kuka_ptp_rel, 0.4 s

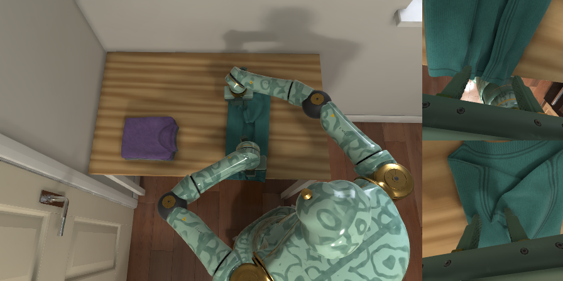R joints 95 8 -102 42 -116 97 -140, 638 -137 832, -4 -7 -100, -57 -82 8, 40. L joints 88 18 -92 112 110 -96 88, 371 -10 853, -10 -14 -98, -56 -81 17, 70. Torso joints 263. Base. Camera 224 242 2015, 27 -15 -95, -55 -83 -3

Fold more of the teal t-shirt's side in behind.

R: PTP_REL {A1 -0.79, A2 1.67, A3 3.80, A4 2.24, A5 1.24, A6 -5.12, A7 2.42}
R: GRIP(49.0)
